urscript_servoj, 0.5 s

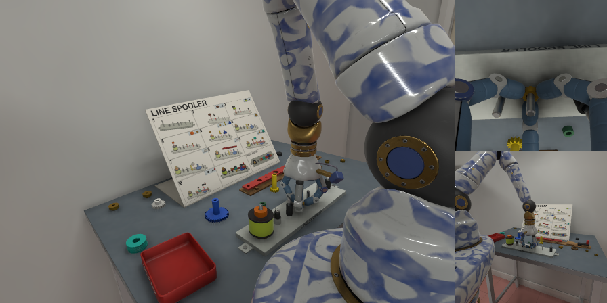R joints 31 35 -32 132 50 24 -138, 231 -291 813, 2 -2 -100, 84 54 1, 15, tips 0 -16 132, 13 7 132, -13 6 132. Torso joints 530. Base. Camera 131 288 1185, 43 -83 -35, -90 -43 -8
servoj([0.5438, 0.6051, -0.5612, 2.3118, 0.8697, 0.4154, -2.4136])
rq_move(229)
set_thumb([0.000, -0.016, 0.132])
set_index([0.013, 0.007, 0.132])
set_middle([-0.013, 0.006, 0.132])
set_torso([0.530])
set_base([0.000, 0.000, 0.0000])

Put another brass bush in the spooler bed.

servoj([0.3898, 0.5125, -0.7858, 2.2621, 0.6872, 0.5920, -2.2724])
rq_move(208)
set_thumb([0.000, -0.022, 0.132])
set_index([0.019, 0.011, 0.132])
set_middle([-0.019, 0.011, 0.132])
